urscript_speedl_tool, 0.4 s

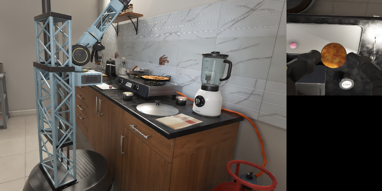R -432 105 1747, -2 100 3, -52 -3 85, 48, tips 0 -37 175, 30 99 174, 0 34 178, -30 100 173. Base. Camera 1157, 2 23 97, 100 -7 0

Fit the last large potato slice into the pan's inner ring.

speedl(in_tool([-0.010, -0.135, -0.071, -0.03, -0.02, 0.64]), a=5)
rq_move(200)
set_thumb([0.000, 0.000, 0.000])
set_index([0.000, 0.000, 0.000])
set_middle([0.000, 0.000, 0.000])
set_ring([0.000, 0.000, 0.000])
set_base([0.000, 0.000, 0.000])
